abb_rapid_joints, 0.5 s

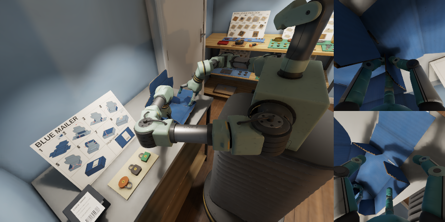R joints 73 38 -72 129 102 -125 -58, 476 -144 82, 42 3 -91, -90 -7 -42, 115, tips 0 -66 147, 57 33 146, -56 33 147. L joints 85 24 -93 98 102 -99 18, 546 84 23, 23 1 -97, -4 100 0, 0, tips 0 7 145, 3 -6 145, -6 -5 144. Torso joints 340. Base. Camera 94 581 677, 48 -59 -65, -84 -53 -13
T_ROB_R: MoveAbsJ [72.8,38.2,-71.7,129.0,102.4,-124.6,-58.4], vmax, fine, tool0;
T_ROB_R: g_MoveTo 114.7;
T_ROB_R: Set_thumb [0.0,-65.6,146.6];
T_ROB_R: Set_index [56.5,32.6,146.5];
T_ROB_R: Set_middle [-56.3,32.7,146.6];
T_ROB_L: MoveAbsJ [84.5,24.4,-92.9,97.9,101.8,-99.1,17.9], vmax, fine, tool0;
T_ROB_L: g_MoveTo 0.0;
T_ROB_L: Set_thumb [0.0,7.1,145.2];
T_ROB_L: Set_index [3.3,-5.6,145.3];
T_ROB_L: Set_middle [-5.9,-4.8,143.9];
Set_torso [339.8];
Set_base [0.0,0.0,0.0];

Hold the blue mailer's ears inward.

T_ROB_R: MoveAbsJ [72.0,37.9,-71.7,128.6,101.3,-124.3,-58.9], vmax, fine, tool0;
T_ROB_R: g_MoveTo 115.3;
T_ROB_R: Set_thumb [0.0,-66.6,146.5];
T_ROB_R: Set_index [56.8,32.9,146.6];
T_ROB_R: Set_middle [-56.6,32.4,146.7];
T_ROB_L: MoveAbsJ [83.9,24.2,-93.0,97.2,101.9,-98.8,17.3], vmax, fine, tool0;
T_ROB_L: g_MoveTo 36.1;
T_ROB_L: Set_thumb [0.0,-20.0,125.6];
T_ROB_L: Set_index [-26.9,15.5,113.5];
T_ROB_L: Set_middle [23.6,13.4,115.6];
Set_base [0.2,0.0,0.0];
